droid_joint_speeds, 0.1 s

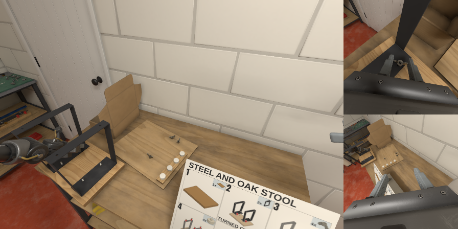R joints 134 81 -108 130 -49 12 -73, 482 -319 471, 58 58 -57, 71 -70 0, 70. L joints 72 61 -119 69 -3 -15 -67, 637 611 66, 71 16 -68, 22 -98 0, 38. Torso joints 868. Base. Camera 136 15 728, 78 14 -60, 18 -98 0

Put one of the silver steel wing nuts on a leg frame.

[-0.01, 0.00, -0.01, -0.02, 0.01, 0.01, -0.02, 0.37, 0.00, -0.01, 0.00, 0.00, -0.01, 0.00, 0.00, 1.00, 0.000, 0.000, 0.000, 0.00]
